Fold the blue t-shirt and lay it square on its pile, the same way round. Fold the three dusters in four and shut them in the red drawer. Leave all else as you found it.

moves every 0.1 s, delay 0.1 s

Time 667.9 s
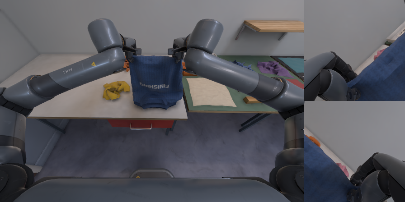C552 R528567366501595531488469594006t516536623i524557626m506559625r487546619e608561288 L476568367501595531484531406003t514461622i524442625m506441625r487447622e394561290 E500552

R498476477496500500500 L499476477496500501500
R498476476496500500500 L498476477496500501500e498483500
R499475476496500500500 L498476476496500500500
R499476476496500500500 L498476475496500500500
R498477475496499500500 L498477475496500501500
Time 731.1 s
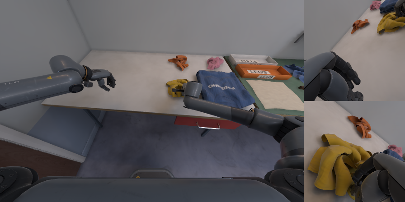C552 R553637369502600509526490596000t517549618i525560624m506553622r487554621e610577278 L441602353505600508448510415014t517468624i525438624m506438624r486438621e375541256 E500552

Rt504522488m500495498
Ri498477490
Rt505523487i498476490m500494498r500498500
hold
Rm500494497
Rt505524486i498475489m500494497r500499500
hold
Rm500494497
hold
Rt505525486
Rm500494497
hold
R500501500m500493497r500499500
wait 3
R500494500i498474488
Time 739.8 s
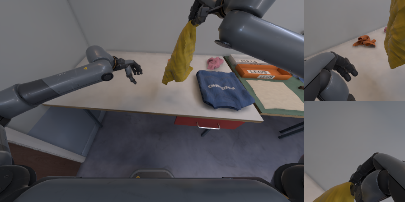C552 R540534372490582557487443581000t516548620i525559625m506552623r487550621e617541275 L478595365542590496473509404059t516491624i527416624m506416624r484415621e386560280 E500552

hold
hold
hold
hold
hold
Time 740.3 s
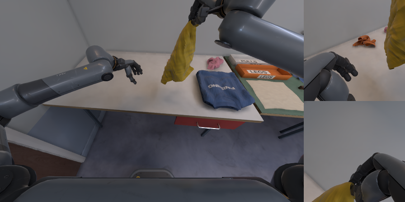C552 R540534372490582557487443581000t516548620i525559625m506552623r487550621e617541275 L478595365542590496473509404059t516491624i527416624m506416624r484415621e386560280 E500552

hold
hold
hold
hold
hold
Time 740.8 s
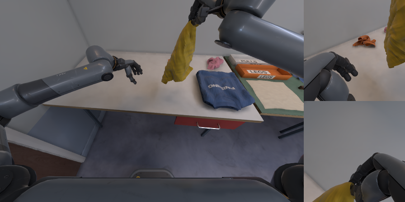C552 R540534372490582557487443581000t516548620i525559625m506552623r487550621e617541275 L478595365542590496473509404059t516491624i527416624m506416624r484415621e386560280 E500552

hold
hold
hold
hold
hold
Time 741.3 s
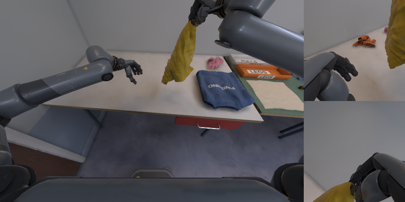C552 R540534372490582557487443581000t516548620i525559625m506552623r487550621e617541275 L478595365542590496473509404059t516491624i527416624m506416624r484415621e386560280 E500552

hold
hold
hold
hold
hold
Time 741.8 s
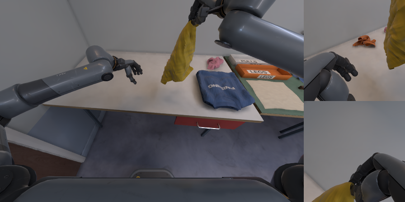C552 R540534372490582557487443581000t516548620i525559625m506552623r487550621e617541275 L478595365542590496473509404059t516491624i527416624m506416624r484415621e386560280 E500552

R497500499500501500500 L497500499t500499500i500501500r500501500
R479501497498506500500 L479500496501501503500t500493500i499507500m500506500r501506500
R459503495497512500500 L460500493502502506500t500487500i499512500m500511500r501512500e483479477
R449505494496515500500e457498552 L452500491503502508500i499511500m500512500r501512500
R449507494496516500500t505525485e452495548 L453501491503502508500t501497499i500502500m500501500r501506500
R455509495496516500500e448493542 L459501491502502508500t501485497i499508499m500503500r500503500
